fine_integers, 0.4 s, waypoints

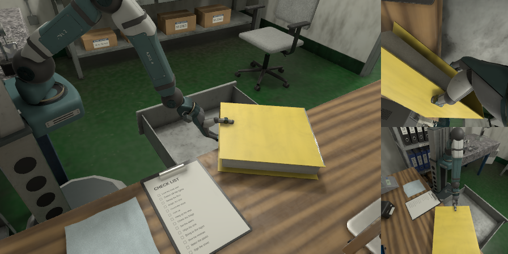R 483 -463 209, 63 -77 -2, 7 9 -99, 69, tips 15 8 124, 21 90 125, 4 93 125. Camera -123 -858 826, 55 53 -65, 71 -71 2
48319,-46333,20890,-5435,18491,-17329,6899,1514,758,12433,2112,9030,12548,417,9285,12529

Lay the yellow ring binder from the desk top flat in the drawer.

48347,-46336,22381,-5593,19080,-16877,5319,1713,3905,11985,2015,6986,12491,416,8050,12435
